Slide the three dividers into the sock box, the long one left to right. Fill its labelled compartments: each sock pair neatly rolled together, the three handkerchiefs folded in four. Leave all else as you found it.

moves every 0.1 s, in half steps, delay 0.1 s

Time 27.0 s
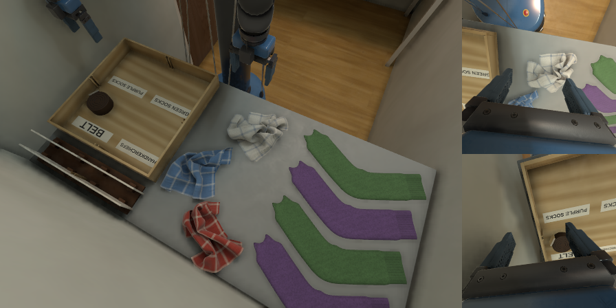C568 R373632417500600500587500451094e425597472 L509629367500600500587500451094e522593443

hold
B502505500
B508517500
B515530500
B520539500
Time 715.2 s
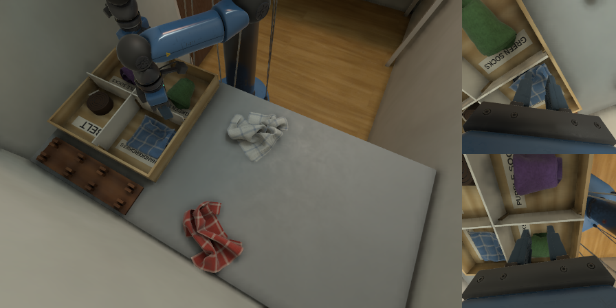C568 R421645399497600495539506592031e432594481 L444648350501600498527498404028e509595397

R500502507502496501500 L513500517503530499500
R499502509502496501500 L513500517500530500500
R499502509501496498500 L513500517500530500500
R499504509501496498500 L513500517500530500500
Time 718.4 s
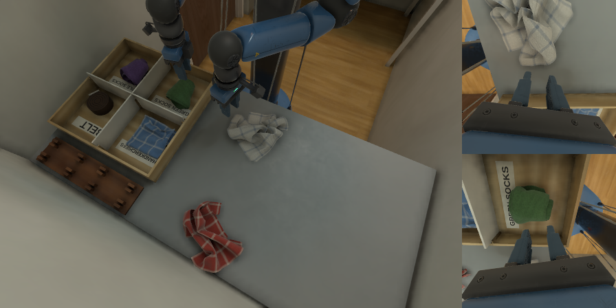C568 R460648384500600499527500596031e472593463 L498648347500600500436500423031e567597387

B500558501
B500555500
B500553500
B500550500
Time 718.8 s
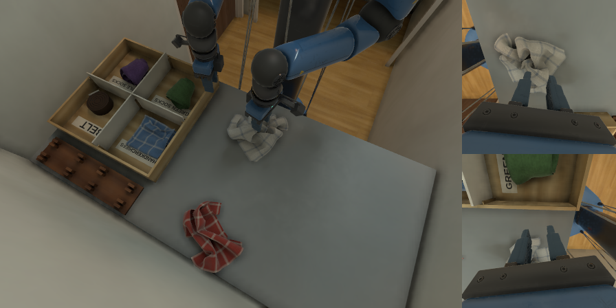C568 R482648371500600500527500596031e494593450 L520648335500600501436500423031e588597375

B500546500
B500540500
B500534500
R496500502500500500500 B500528500
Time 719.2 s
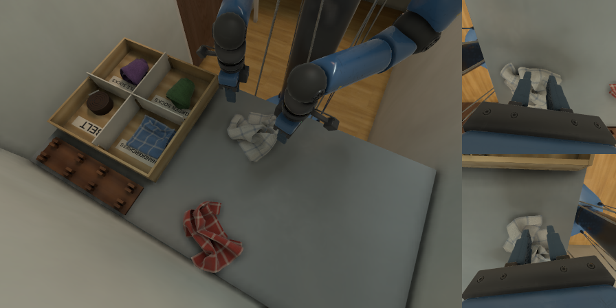C568 R498648362500600500527500596031e509593441 L536648326500600501436500423031e604597366

B500520500
B500513500
hold
hold
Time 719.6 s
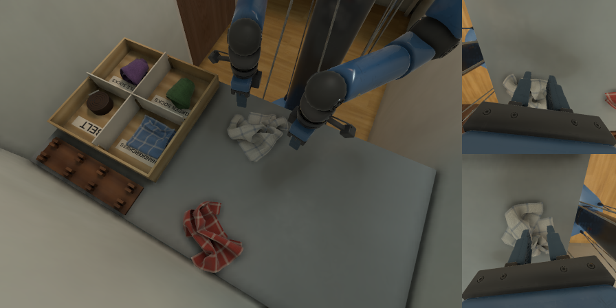C568 R503648359500600500527500596031e515593438 L541648323500600501436500423031e610597363

hold
hold
hold
hold
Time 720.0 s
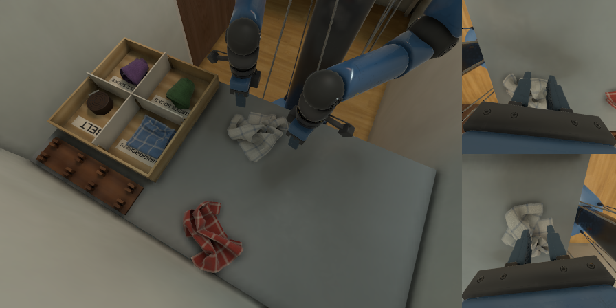C568 R502648359500600500527500596031e515593438 L541648323500600500436500423031e609597363

hold
hold
hold
hold
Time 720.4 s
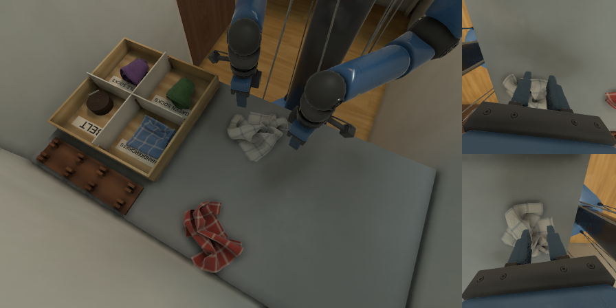C568 R503648359500600500527500596031e515593438 L541648323500600501436500423031e609597363

R500490500e500490500 L500490500e500490500
R500474500e500474500 L500474500e500474500
R500460500e500462500 L500460500e500462500
R502454501e500458500 L500454500e500458500
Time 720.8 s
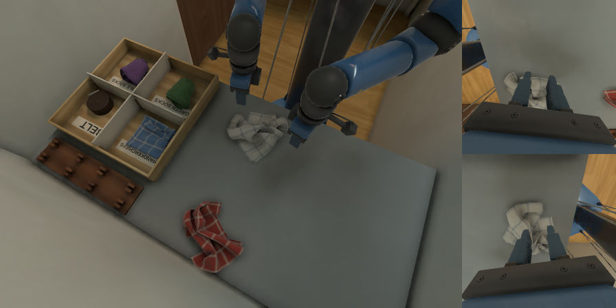C568 R502643359500600500527500596031e515588438 L541643323500600501436500423031e609592363

R502456501e500458500 L500456500e500458500
R500466500e500460500 L500466500e500460500
R500484500e500476500 L500482500e502476501
R500496500
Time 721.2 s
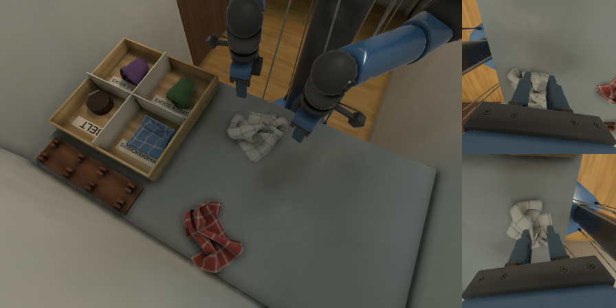C568 R503636359500600500527500596031e515581438 L541636323500600500436500423031e609584363

hold
hold
hold
R502512501 L502512513500506500500
R505526503500498500500 L503524523500514500500
